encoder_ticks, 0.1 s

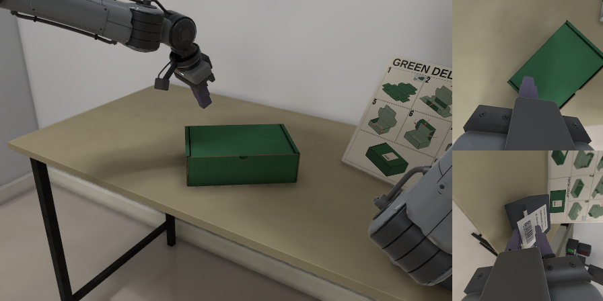R joints 13 52 -104 80 53 -17 -21, 300 -339 86, 78 11 -62, 61 9 79, 32. L joints -33 15 -19 114 25 -52 -2, 304 239 166, 46 10 -88, -1 -99 -12, 0. Torso joints 686. Base. Camera -300 -517 522, 60 66 -45, 75 -66 2
2197,2642,864,2964,2654,1852,1805,32,1672,2218,1829,3341,2335,1453,2031,0,686,0,0,2048

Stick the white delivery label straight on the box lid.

2210,2641,844,2963,2660,1846,1813,0,1672,2218,1829,3341,2335,1452,2031,1,686,0,0,2048
